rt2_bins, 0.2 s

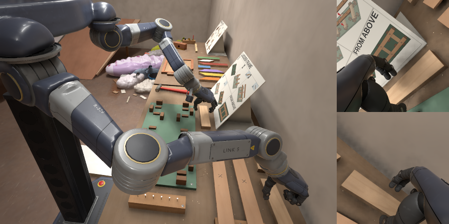R 715 -205 55, -1 -7 -100, 100 4 -1, 57, tips 15 11 124, 24 83 125, 6 83 125, -10 40 66, -22 39 60. L 516 259 55, -1 34 -94, -100 -3 0, 57, tips 15 -11 124, 24 -82 125, 6 -83 125, -10 -40 66, -21 -39 60. Base. Camera 408 -583 573, -7 83 -55, 99 10 3

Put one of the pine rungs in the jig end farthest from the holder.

0 133 127 114 128 127 128 103 128 128 128 128 128 128 128 128 128 128 128 128 128 128 128 133 127 114 129 128 127 104 128 128 128 128 128 128 128 128 128 128 128 128 128 128 128 128 128 128
